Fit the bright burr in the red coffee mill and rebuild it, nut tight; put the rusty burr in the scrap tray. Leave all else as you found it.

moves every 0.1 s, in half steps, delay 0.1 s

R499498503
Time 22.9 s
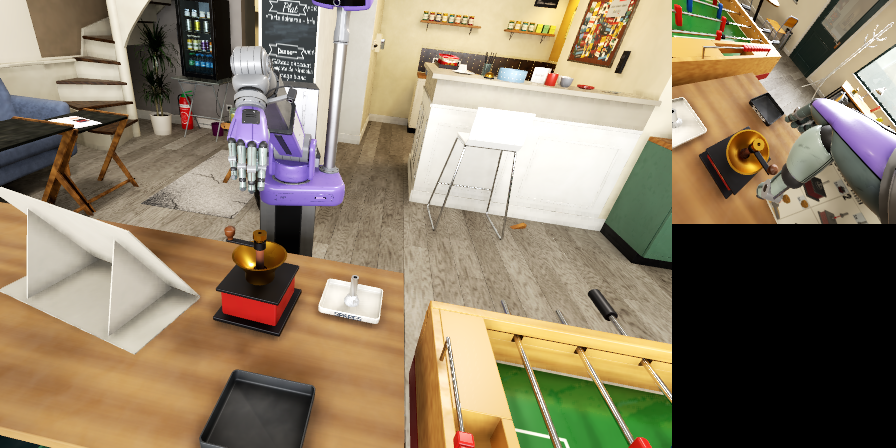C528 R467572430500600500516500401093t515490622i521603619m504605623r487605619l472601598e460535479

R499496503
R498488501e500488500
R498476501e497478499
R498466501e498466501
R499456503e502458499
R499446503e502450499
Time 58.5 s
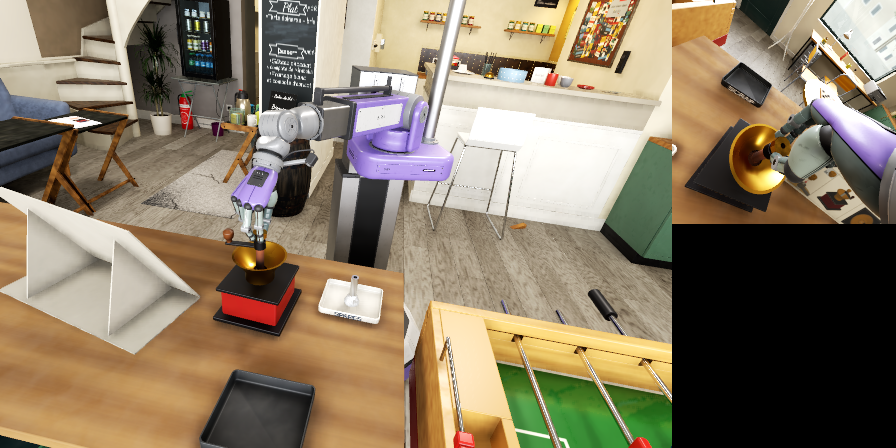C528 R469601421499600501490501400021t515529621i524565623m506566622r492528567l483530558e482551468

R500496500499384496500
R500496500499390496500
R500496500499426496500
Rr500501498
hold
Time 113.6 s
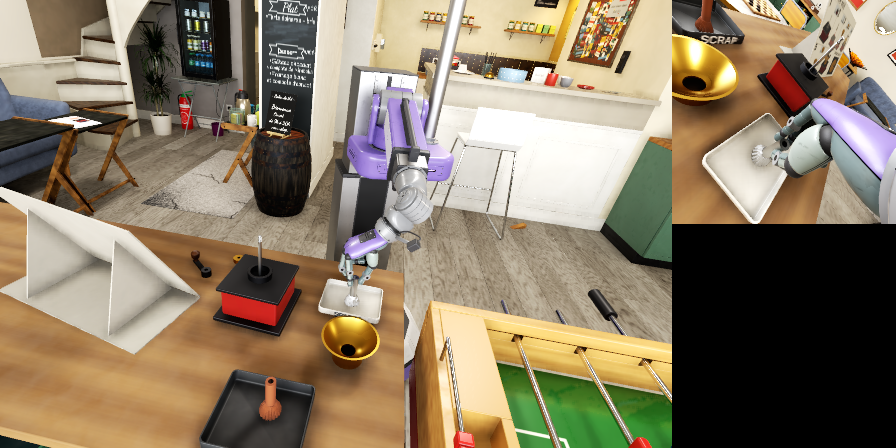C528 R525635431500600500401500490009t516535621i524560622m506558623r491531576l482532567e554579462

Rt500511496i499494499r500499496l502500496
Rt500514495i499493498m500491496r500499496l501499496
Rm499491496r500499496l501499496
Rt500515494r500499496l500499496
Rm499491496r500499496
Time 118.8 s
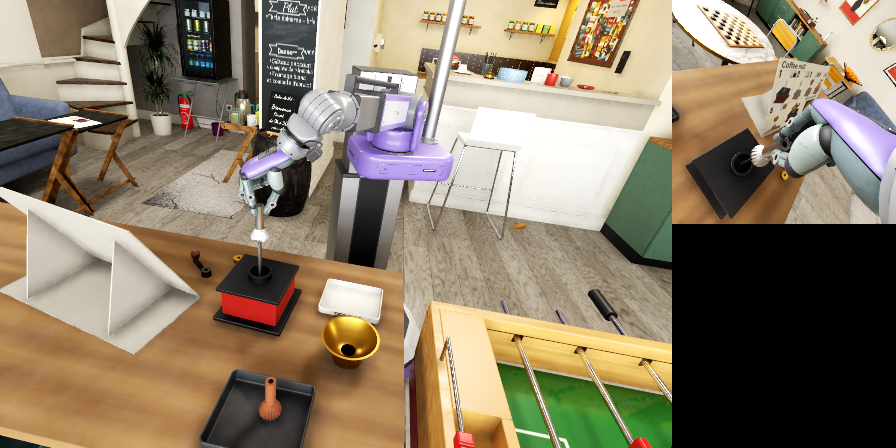C528 R469587421499600501401499486008t515535622i524558622m506557623r492528565l483531556e507540451

R501604502
R501588502
R501566502
R501542502
R501526502
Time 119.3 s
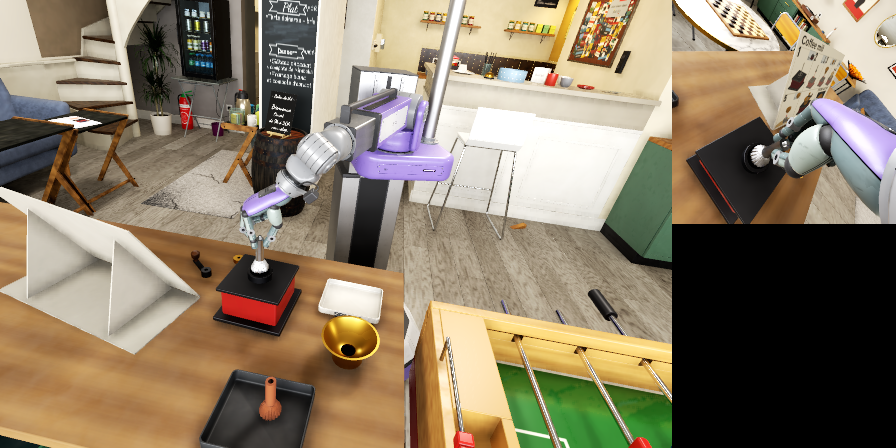C528 R469609421499600501401499486008t515535622i524558622m506557623r492528565l483531556e507559451

R501516502
R499508503
hold
hold
R501500502t500515494i498495498m500491495
R501498502t500505499i499498500m500497499r500500499
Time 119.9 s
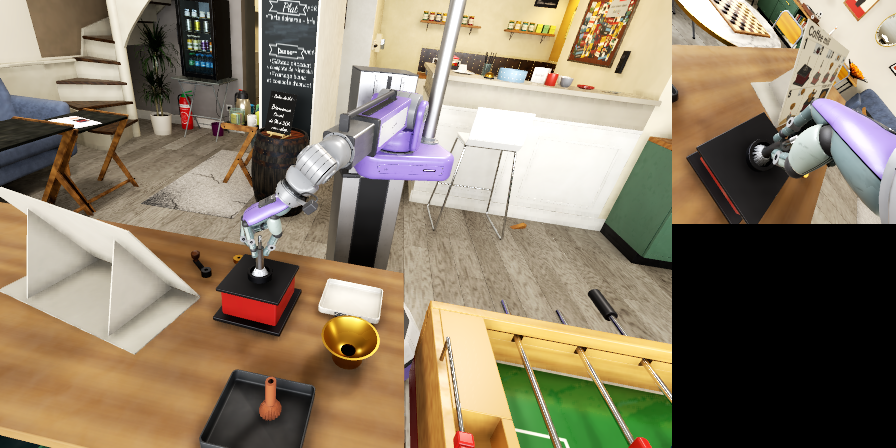C528 R469613421499600501401499486010t515534622i524559622m507558623r492528565l483531556e507561451

Rt500499500i500501500m499500500r500499500
R501496502m499500500r499500500
R501480502t500500499i500501500m500501499r500500499
R501458502t500500499r500500499
R501430502t500498500i500503501m500503500
R500414500t500494500i500508501m500508500r500500503l500499504
R503426497499500498500t500491500i500510500m500511500l499500505
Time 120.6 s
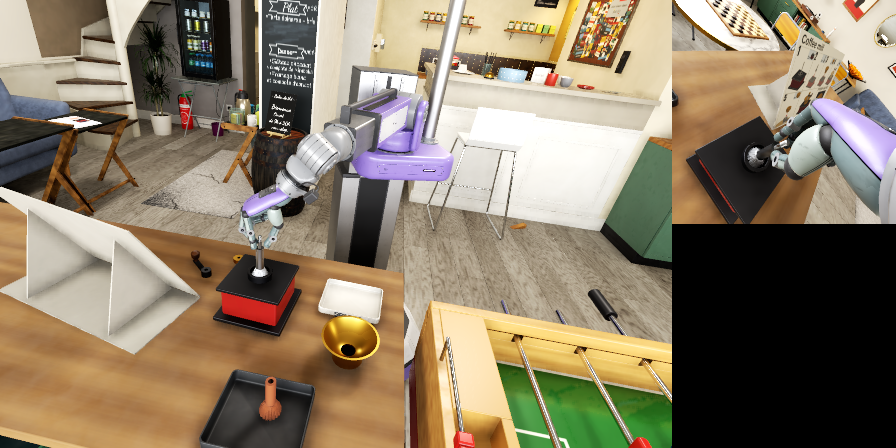C528 R469603422499600501401499486014t515532622i524562623m506560622r492528565l483531557e507551451

R507448491500500494500t500494500i500507500m500508500r500502507l499501510
R517476477502498487500r500501506l500501508
R527500463503494478500l500501503
R536528446505492468500r499501503l500501502
R543546437505492462500r499501503l500501502
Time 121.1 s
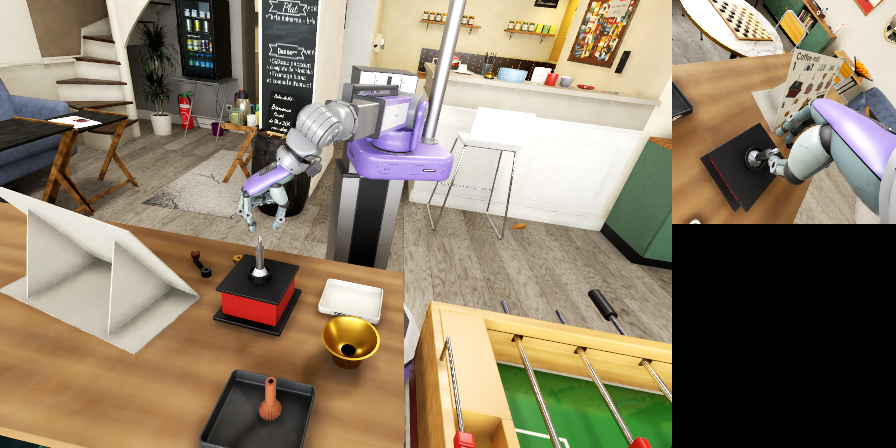C528 R474595416511599502402511484031t515524622i524570623m506570623r492529574l482532566e505545444

R547554432506492459500t500501500
R550556428506492459500r500501502l500501502
R552558428508492459500r500501502l500500502
R552558428508492459500r500501501
R550558428508492459500l500500502
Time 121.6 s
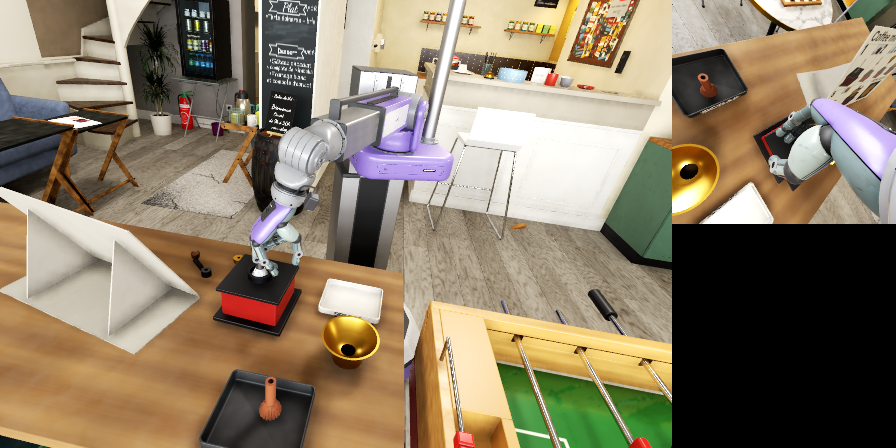C528 R488609398543589511413545479030t515525622i524570623m506570623r491531578l482532569e499553423

R550560428508492459500
R546566439508492463500
R537568450506494470500
R524562468504496482500
R512548485501498491500
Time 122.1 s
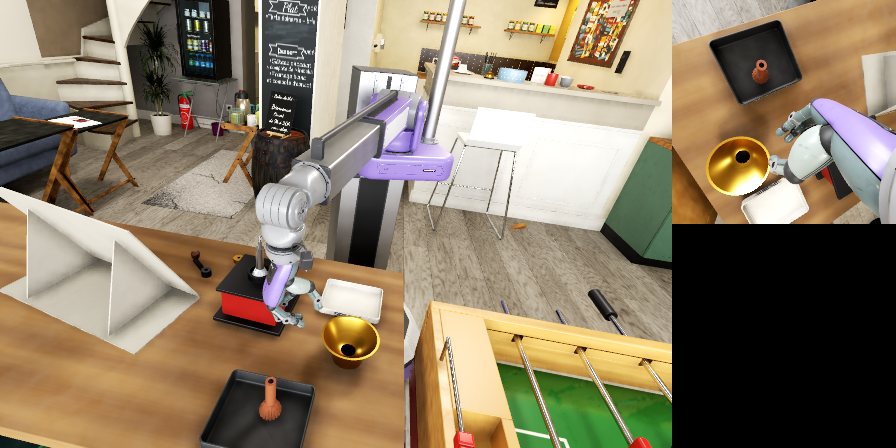C528 R500625383567571521432570479030t515525622i524570623m506570623r491531578l482532570e494569404

R504528499
hold
hold
hold
R511512502t500503500i500496500m500497500
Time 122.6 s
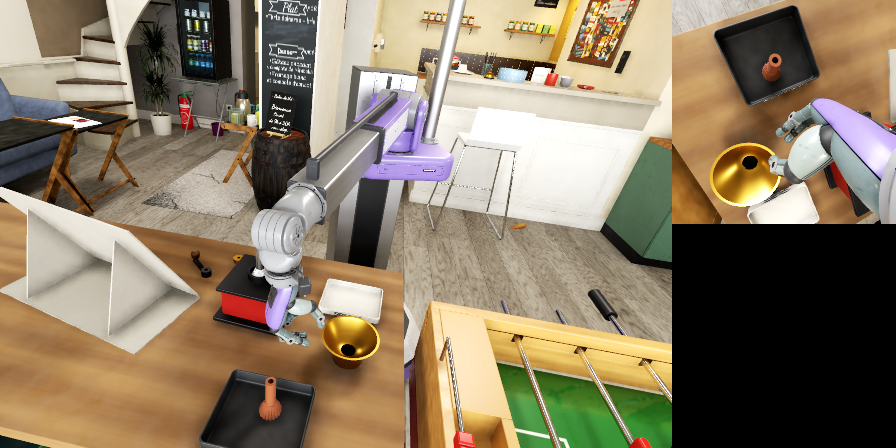C528 R501630382568570522434572478030t515525622i524570623m506570623r491531578l482532570e493573404

R524526502t500504500i500495500m500496500
R532538505t500504500i500494500m500496500
R534540507t500504500i500494499m500496500
R531538508t499504500i500494499m500496500
R524530508t499504500m500496500
